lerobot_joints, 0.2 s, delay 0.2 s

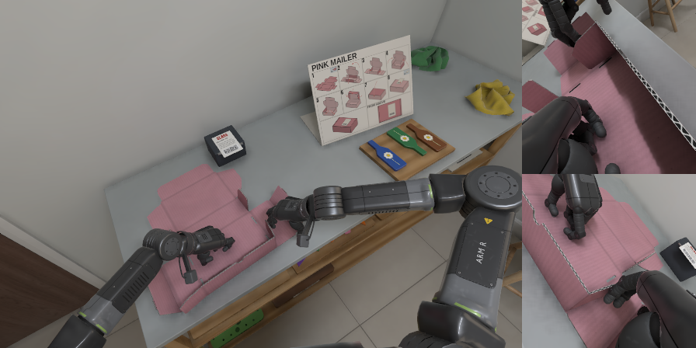R joints 126 64 -122 122 72 -44 37, 489 -220 805, 0 0 -100, 87 49 0, 67, tips 15 6 124, 23 86 125, 7 89 125, -10 41 65, -22 39 57. L joints 97 23 -97 80 109 -49 -38, 551 -15 746, 1 0 -100, -8 100 0, 20, tips 17 -22 105, 17 -70 105, 7 -43 69, -10 -41 61, -22 -40 55. Torso joints 152. Base. Camera 164 -11 1561, 56 -26 -78, -50 -86 -8
{"right_j1.pos": 126.3, "right_j2.pos": 64.1, "right_j3.pos": -122.4, "right_j4.pos": 122.0, "right_j5.pos": 71.7, "right_j6.pos": -43.6, "right_j7.pos": 36.6, "right_grip.pos": 70, "right_thumb_x.pos": 14.7, "right_thumb_y.pos": 5.7, "right_thumb_z.pos": 124.2, "right_index_x.pos": 23.5, "right_index_y.pos": 85.7, "right_index_z.pos": 125.1, "right_middle_x.pos": 6.5, "right_middle_y.pos": 89.4, "right_middle_z.pos": 125.2, "right_ring_x.pos": -9.8, "right_ring_y.pos": 40.6, "right_ring_z.pos": 65.4, "right_little_x.pos": -21.6, "right_little_y.pos": 38.8, "right_little_z.pos": 57.3, "left_j1.pos": 97.4, "left_j2.pos": 22.7, "left_j3.pos": -96.7, "left_j4.pos": 79.6, "left_j5.pos": 108.8, "left_j6.pos": -49.3, "left_j7.pos": -38.1, "left_grip.pos": 20, "left_thumb_x.pos": 16.6, "left_thumb_y.pos": -22.4, "left_thumb_z.pos": 104.6, "left_index_x.pos": 17.2, "left_index_y.pos": -70.4, "left_index_z.pos": 105.2, "left_middle_x.pos": 6.5, "left_middle_y.pos": -43.4, "left_middle_z.pos": 68.5, "left_ring_x.pos": -9.8, "left_ring_y.pos": -40.7, "left_ring_z.pos": 60.9, "left_little_x.pos": -21.7, "left_little_y.pos": -39.8, "left_little_z.pos": 55.0, "t1.pos": 152.1, "forward.pos": 0.0, "left.pos": 0.0, "turn_left.pos": 0.0}

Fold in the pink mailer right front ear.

{"right_j1.pos": 123.8, "right_j2.pos": 53.0, "right_j3.pos": -119.5, "right_j4.pos": 125.8, "right_j5.pos": 57.2, "right_j6.pos": -56.9, "right_j7.pos": 72.9, "right_grip.pos": 52, "right_thumb_x.pos": 15.8, "right_thumb_y.pos": 19.0, "right_thumb_z.pos": 124.2, "right_index_x.pos": 23.4, "right_index_y.pos": 78.6, "right_index_z.pos": 125.1, "right_middle_x.pos": 6.5, "right_middle_y.pos": 82.9, "right_middle_z.pos": 125.1, "right_ring_x.pos": -9.7, "right_ring_y.pos": 40.5, "right_ring_z.pos": 63.3, "right_little_x.pos": -20.7, "right_little_y.pos": 39.7, "right_little_z.pos": 57.1, "left_j1.pos": 96.0, "left_j2.pos": 22.6, "left_j3.pos": -96.9, "left_j4.pos": 78.8, "left_j5.pos": 108.8, "left_j6.pos": -48.8, "left_j7.pos": -39.3, "left_grip.pos": 24, "left_thumb_x.pos": 15.8, "left_thumb_y.pos": -20.1, "left_thumb_z.pos": 106.2, "left_index_x.pos": 16.7, "left_index_y.pos": -73.5, "left_index_z.pos": 106.8, "left_middle_x.pos": 6.5, "left_middle_y.pos": -43.4, "left_middle_z.pos": 72.1, "left_ring_x.pos": -9.8, "left_ring_y.pos": -40.6, "left_ring_z.pos": 63.8, "left_little_x.pos": -20.5, "left_little_y.pos": -39.4, "left_little_z.pos": 56.6, "t1.pos": 152.5, "forward.pos": 0.1, "left.pos": 0.1, "turn_left.pos": 0.0}
